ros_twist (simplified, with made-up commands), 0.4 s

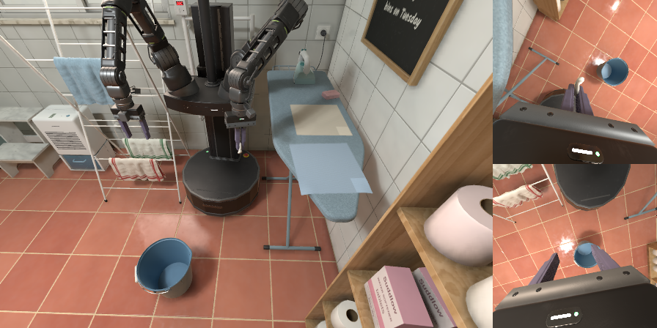R 436 -216 871, 0 0 -100, -5 100 0, 75. L 456 243 884, 15 0 -99, 40 -92 6, 8. Camera 1143 380 1467, -71 -11 -70, -16 99 -1

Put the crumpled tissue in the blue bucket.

right_twist: {linear: {x: 0.000, y: -0.001, z: 0.000}, angular: {x: 0.00, y: 0.00, z: 0.00}}
right_gripper: {position: 0.075}
left_twist: {linear: {x: 0.126, y: -0.182, z: -0.090}, angular: {x: 0.03, y: -0.14, z: -0.42}}
left_gripper: {position: 0.008}
